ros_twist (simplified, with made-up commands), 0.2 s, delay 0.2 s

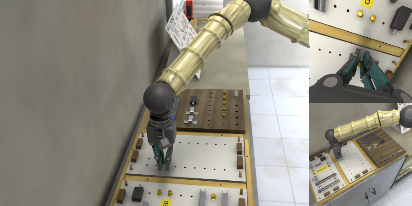R 835 29 68, 0 0 -100, 99 -14 0, 10. Base. Camera 770 837 777, 8 -85 -52, -100 -4 -9

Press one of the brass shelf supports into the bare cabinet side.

twist: {linear: {x: 0.001, y: -0.001, z: -0.018}, angular: {x: 0.00, y: 0.00, z: 0.02}}
gripper: {position: 0.000}
cmd_vel: {linear: {x: 0.000, y: 0.000}, angular: {z: 0.00}}
